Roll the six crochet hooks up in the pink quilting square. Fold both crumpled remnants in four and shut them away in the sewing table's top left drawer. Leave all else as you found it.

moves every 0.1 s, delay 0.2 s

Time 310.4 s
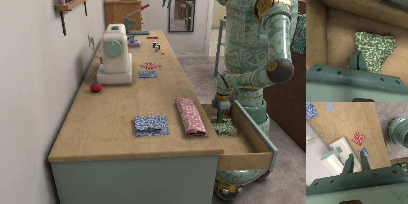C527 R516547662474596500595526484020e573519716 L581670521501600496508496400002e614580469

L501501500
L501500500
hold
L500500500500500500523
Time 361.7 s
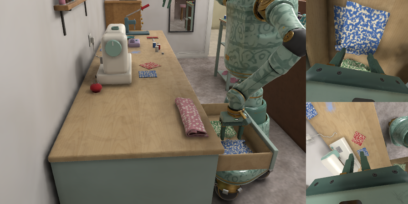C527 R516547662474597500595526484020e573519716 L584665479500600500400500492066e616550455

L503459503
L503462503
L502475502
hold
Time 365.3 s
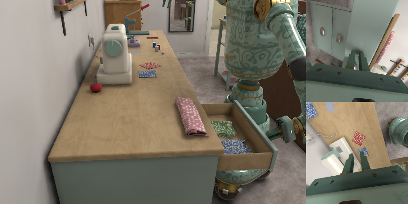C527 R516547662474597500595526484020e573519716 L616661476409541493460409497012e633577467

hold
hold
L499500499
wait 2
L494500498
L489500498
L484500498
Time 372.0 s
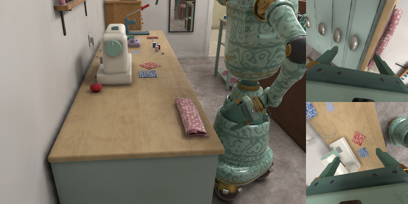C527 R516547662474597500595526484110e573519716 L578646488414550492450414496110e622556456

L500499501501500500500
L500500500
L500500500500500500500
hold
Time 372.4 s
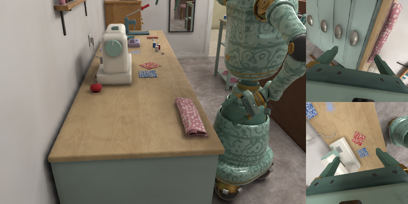C527 R516547662474597500595526484110e573519716 L581642493415553493447415496110e623555456

hold
hold
hold
hold
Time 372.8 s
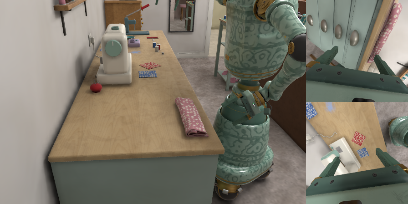C527 R516547662474597500595526484110e573519716 L581642493416553493447415496110e623555456

hold
hold
hold
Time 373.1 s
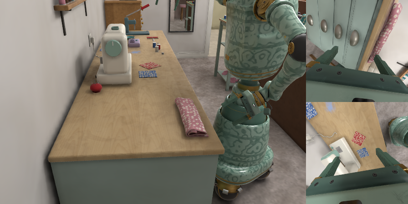C527 R516547662474597500595526484110e573519716 L581642493416553493447415496110e623555456

hold
hold
hold
hold
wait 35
done
